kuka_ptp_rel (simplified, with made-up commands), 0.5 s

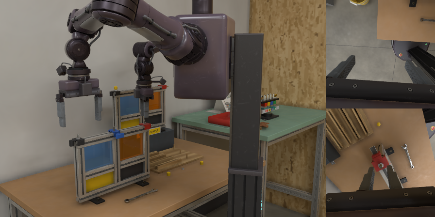R joints 107 62 -115 132 -77 -1 119, 348 -227 1026, 0 0 -100, -63 77 0, 27. L joints 147 69 -140 129 -82 16 -67, 363 305 1116, 0 0 -100, -50 -87 0, 110. Torso joints 837. Base. Camera -164 1223 1344, 28 -94 -19, -96 -28 -1

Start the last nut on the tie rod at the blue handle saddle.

R: PTP_REL {A1 1.48, A2 -0.05, A3 -0.32, A4 0.42, A5 -0.30, A6 1.09, A7 0.42}
L: PTP_REL {A1 -0.03, A2 -0.02, A3 -0.02, A4 -0.05, A5 0.04, A6 -0.01, A7 -0.03}
